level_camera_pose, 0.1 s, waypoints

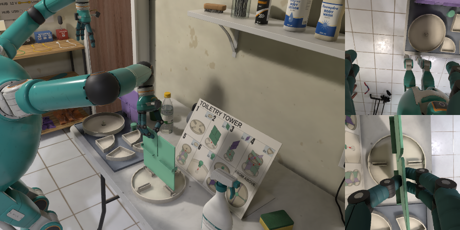R -60 613 970, 15 93 -34, -80 -9 -59, 0, tips 0 -7 143, 12 8 145, -12 8 145. L -406 407 1474, 0 100 0, 61 0 -79, 126, tips 0 75 145, 12 -74 147, -12 -74 147. Base. Camera 1571, 1 48 88, 100 -2 0
R485653492515593466420491441000t500500500i500500500m500500500 L398602619500600500561500421126t500500500i500500500m500500500 B500500500

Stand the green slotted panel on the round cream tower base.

R485653493515593465420491441000t500527482i500477487m500477487
